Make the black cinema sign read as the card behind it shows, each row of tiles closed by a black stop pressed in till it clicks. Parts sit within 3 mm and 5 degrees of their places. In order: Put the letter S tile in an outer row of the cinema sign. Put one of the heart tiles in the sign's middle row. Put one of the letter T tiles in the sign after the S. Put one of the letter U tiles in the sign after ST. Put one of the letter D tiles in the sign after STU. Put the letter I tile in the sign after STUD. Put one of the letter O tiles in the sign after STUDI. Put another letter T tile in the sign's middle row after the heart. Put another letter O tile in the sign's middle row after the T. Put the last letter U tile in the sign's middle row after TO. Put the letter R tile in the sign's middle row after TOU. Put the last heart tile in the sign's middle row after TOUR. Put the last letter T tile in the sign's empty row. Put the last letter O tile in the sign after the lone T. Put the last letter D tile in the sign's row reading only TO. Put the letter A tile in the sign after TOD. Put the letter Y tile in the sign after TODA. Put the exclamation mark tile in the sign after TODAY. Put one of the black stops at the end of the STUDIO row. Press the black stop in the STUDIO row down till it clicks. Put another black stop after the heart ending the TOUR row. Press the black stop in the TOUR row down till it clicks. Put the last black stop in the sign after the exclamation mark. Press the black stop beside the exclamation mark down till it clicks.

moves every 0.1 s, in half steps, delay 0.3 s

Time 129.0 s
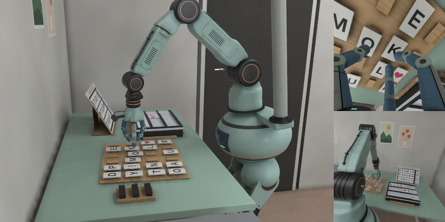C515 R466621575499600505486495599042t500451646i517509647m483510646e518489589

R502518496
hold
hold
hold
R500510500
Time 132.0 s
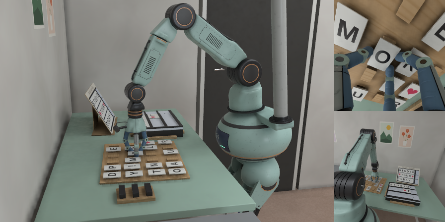C515 R468631571500600500485500599038t500459647i516511647m483511647e513494586

R500482500
R501460502
R501434513
R501420528
R504428557498500501500
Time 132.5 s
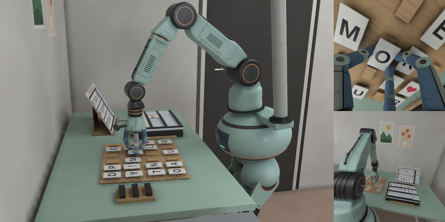C515 R468628571500600500485500599038t500459647i516511647m483510648e514494587

R507452588497500499500
R506476605496500498500
R507492610
R508500612499498498500
R508502612499498498500
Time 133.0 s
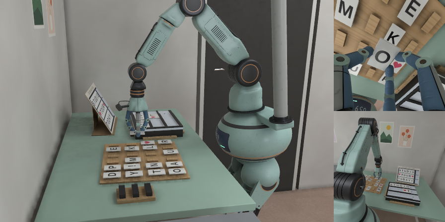C515 R469612589500600498485502599038t500459647i516511647m483510648e524480598

R507502610497500499500
R507500610497500499500
R508500612
R508500612499500498500
R508500612499500498500
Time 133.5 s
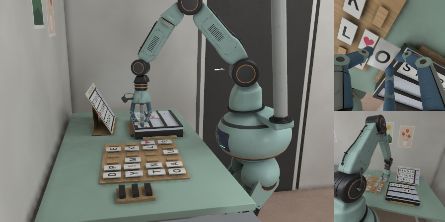C515 R471612619500600494485506599038t500459647i516511647m483510648e524480613

R508500612499498498500
R507500610499498498500
R507500610499500498500
R508500612499500498500
R508500612497500499500
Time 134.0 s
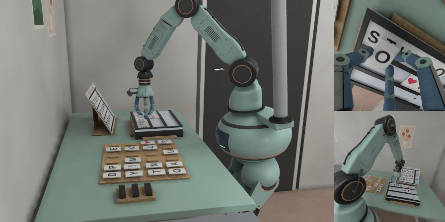C515 R474612649502600492484508598038t500459647i516511647m483510648e524483628

R508500612
R508500612499498498500
R507500610497498499500
R506504608497500499500
R506514605
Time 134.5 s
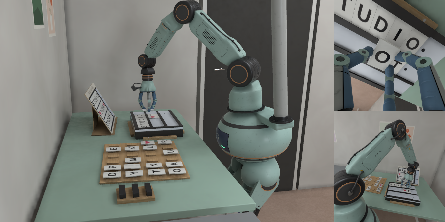C515 R476612677502599489484511598038t500459647i516511647m483510648e524488642

R507526591500500500500
R504536557
R501540523
R499526503
hold
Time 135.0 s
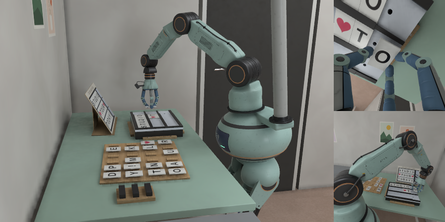C515 R478616704503599487483514598038t500459647i516511647m483510648e523500658

hold
hold
R500504500
R500510500
R497512499502498499500
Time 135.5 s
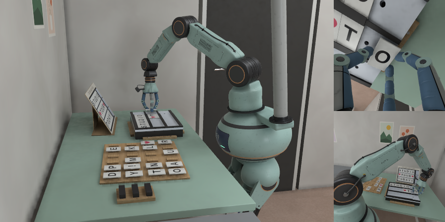C515 R478620705503599487483513598038t500459647i516511647m483510648e522505661

R497510499
R500506500
hold
hold
hold
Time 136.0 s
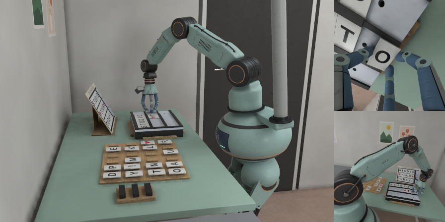C515 R477623705504599488482513598038t500459647i516511647m483510648e522506661

Rt500494500i500499500m500499499
Rt500492501
Rt500492500m499499499
Rt500494500m500500499
Rt500497499
Rt500501499m501500500
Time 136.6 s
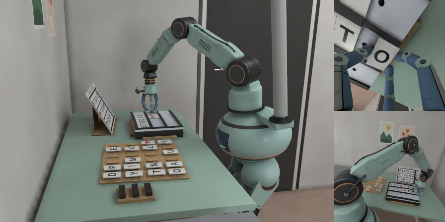C515 R477623705504599488482513598040t500454647i516510647m483510647e522506661

hold
Rt500502500
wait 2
R498492501
R499484498498500501500
R501488487
R504496473
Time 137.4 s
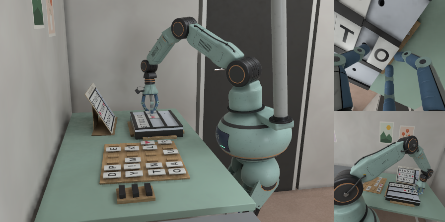C515 R477623705504599488482512598042t500451647i516510647m484509646e522506661

R506500458
R510500449
R510500446
R510500449
R509500459
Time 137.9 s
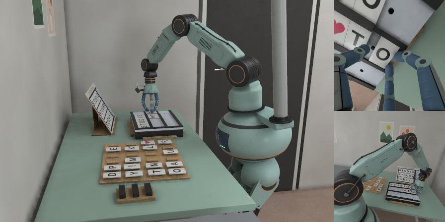C515 R478621699503599487482513598042t500451647i516510647m484509646e522502658

R505500471
R504502483
hold
hold
hold
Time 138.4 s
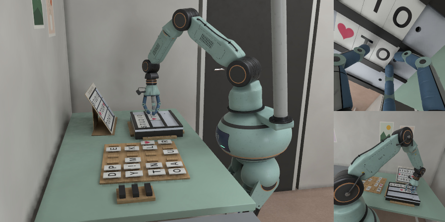C515 R480621687503599488482513598042t500451647i516510647m484509646e523496652

R500482500
R502464492i500499500
R510458460
R516464425
R519478404503500501500
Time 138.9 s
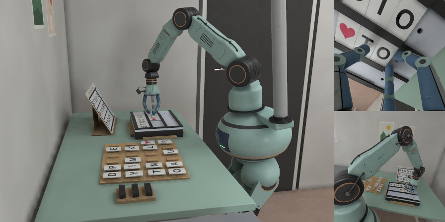C515 R480618687503599487482513598042t500451647i516510647m484509646e523495651

R523492395506502501500
R525500391
R523500392503500501500
R523500392503500501500
R523500392503502501500
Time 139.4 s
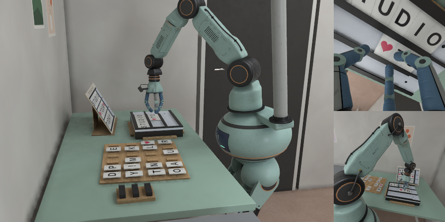C515 R486612661502600491483510598042t500451647i516509647m484509646e529481635

R525500391
R523500392502502499500
R523500392503502501500
R523500392
R523500392501500502500
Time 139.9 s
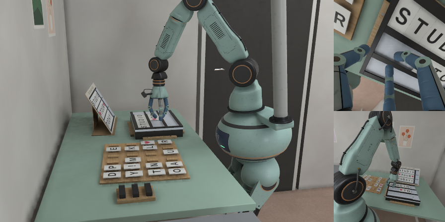C515 R492612632501600494484506599042t500451647i516509647m484509646e533474619

R524500394503500501500
R523500392
R522500390502502499500
R521504393503502501500
R524514397503502501500
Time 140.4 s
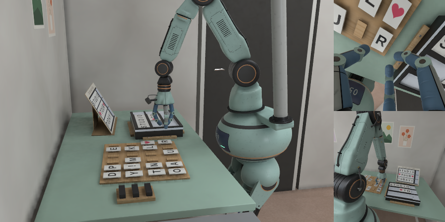C515 R499612603500600498485502599042t500451647i516509647m484509646e537470605

R520538413
R511560436
R504560466
R502548489
R500526500
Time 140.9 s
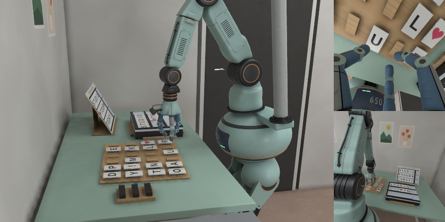C515 R504617580500600501486499599042t500451647i516509647m484509646e536472593

hold
hold
R500500500
R500502500
R499512498501500502500
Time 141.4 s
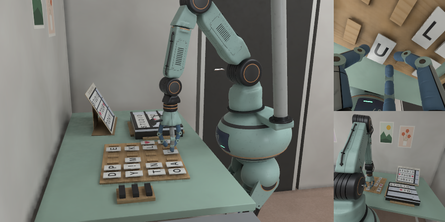C515 R504626577500600500486500599042t500451647i516509647m484509646e528479588

R499522498
R501524497
R499518498
R500510500
hold
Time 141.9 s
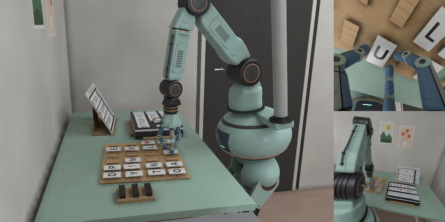C515 R504629577500600500486500599042t500451647i516509647m484509646e526481587

hold
R500500500
Rt500507500
hold
Rt500507500
Rt500507499
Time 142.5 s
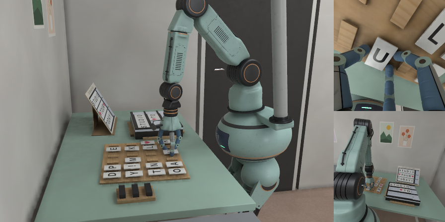C515 R504631577500600500486500599041t500453647i516509647m484509646e524483586

Rt500508499
Rt500508499
Rt500508498m499497500
Rt500508498m499496500
Ri500498500m500496500
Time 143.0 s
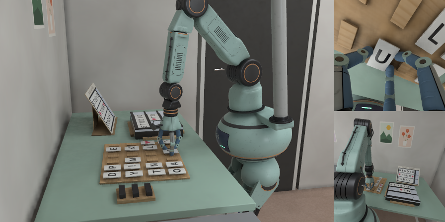C515 R504631577500600500486500599038t500459647i516511647m484511647e524483586

hold
hold
R500482500
R501460502
R500436512
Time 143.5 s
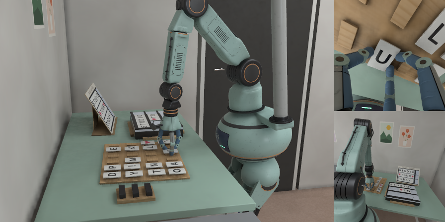C515 R504631577500600500486500599038t500460646i516512647m483512648e524483586

R496422527
R488432555
R483456585497500499500
R477478601496500498500
R477492605
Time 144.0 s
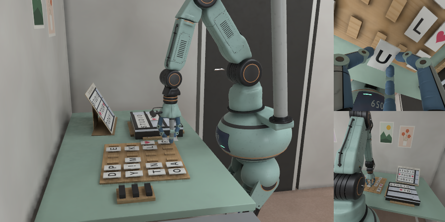C515 R503615583499600500486500599038t500460646i516512647m483512648e537472594

R477500608499498498500
R477502608497498499500
R477502608
R477500608500500500500
R477502608499500498500
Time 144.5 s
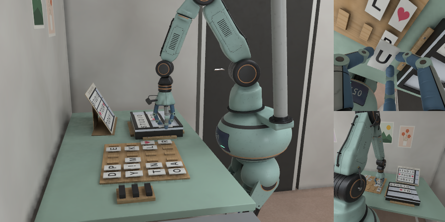C515 R498612608501600496485504599038t500460646i516512647m483512648e537470606

R477502608499498498500
R477502608499498498500
R477500608
R477500608500500500500
R477500608497500499500
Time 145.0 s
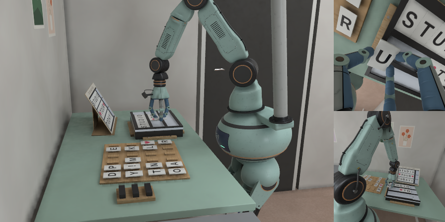C515 R491612637501600493485507599038t500460646i516512647m483512648e533474620

R477500608
R477500608
R477500605499498498500
R477500605497498499500
R477502605497500499500
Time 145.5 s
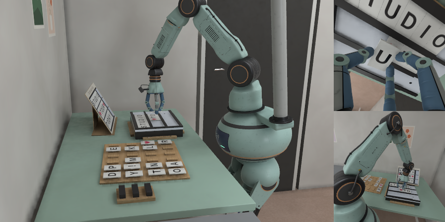C515 R485612669502600491485510598038t500460646i516512647m483512648e528483639

R477504605497500499500
R479514600
R482526586
R487538554
R495540522
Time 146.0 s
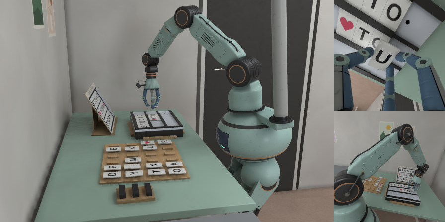C515 R479612695503599487484513598038t500460646i516512647m483512648e525493652

R499524503
hold
R499500498
hold
hold
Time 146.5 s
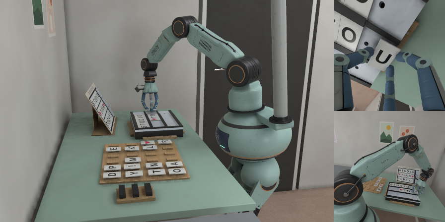C515 R477620705503599487484513598038t500460646i516512647m483512648e522505661

R499504498500498500500
R499510498500496500500
R500512500
R500510500
R500506500
hold
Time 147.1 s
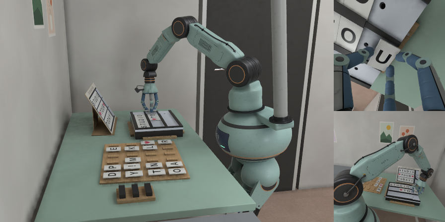C515 R477621704503599488482513598038t500460646i516512647m483512648e522505661

hold
Rt500493501i501496499m500497499
Rt500492501m499496499
Rt500492501i501496499
Rt500495499m500498499
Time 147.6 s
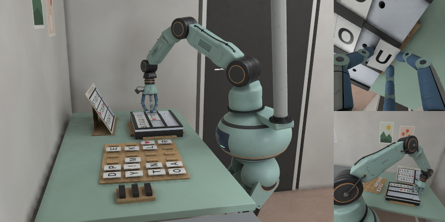C515 R477623704503599488482513598038t500460646i516512647m483512648e522506661

Rt500498499i500501500m501501500
Rt500501499
Rt500502500
hold
hold
hold
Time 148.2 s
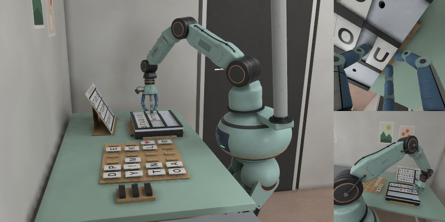C515 R477623704503599488482513598042t500452646i517509646m483509647e522506661

R500492500
R502484499498500501500
R502486489t500499500
R505496475
R507500460
R510500449
R510500446
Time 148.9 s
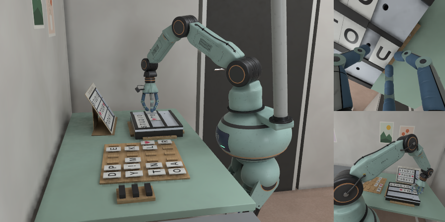C515 R478620702503599487482513597042t500451646i517509646m483509647e522503660

R510500449
R507500460
R506500472
R505502485
hold
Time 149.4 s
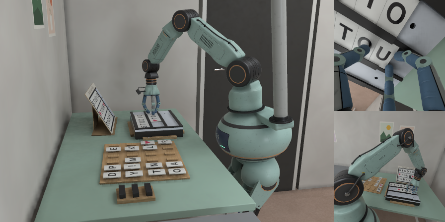C515 R480620690503599487482513598042t500451646i517509646m483509647e523497654

hold
hold
R499482498
R502466492
R508460464
R514464434
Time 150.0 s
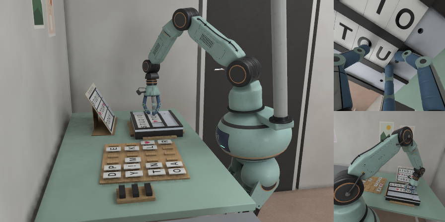C515 R480621687503599487482513597042t500451646i517509646m483509647e523496652

R519478412504500500500
R520492402507502500500
R522498398506502501500
R523500399503502501500
R523500399503502501500
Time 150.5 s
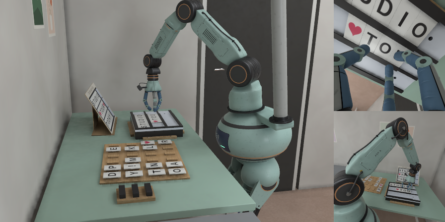C515 R484612672502599490482511598042t500451646i517509646m483509647e528483639

R522500398503502501500
R522500398503502501500
R522500398504502500500
R522500398504502500500
R520502399503502501500
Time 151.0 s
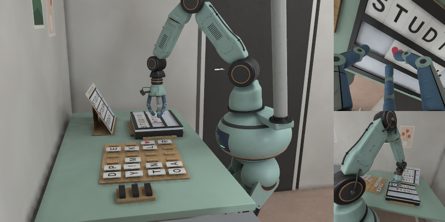C515 R489612644501600494484506599042t500451646i517509646m483509647e532475623

R520506399504502502500
R521516403504502502500
R517538423503500501500
R512558445
R506556472
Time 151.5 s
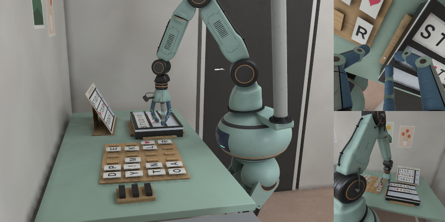C515 R495612619500600499486501599042t500451646i517509646m483509647e535472612

R502542492
R500524500
hold
hold
hold
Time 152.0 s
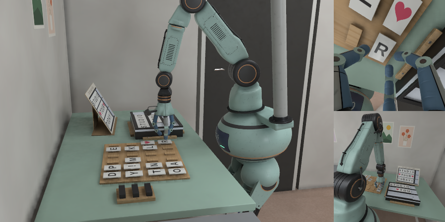C515 R497624607500600501486499599042t500451646i517509646m483509647e526478605

R500510500
R500522500
R500524500
R500520500
R500512500
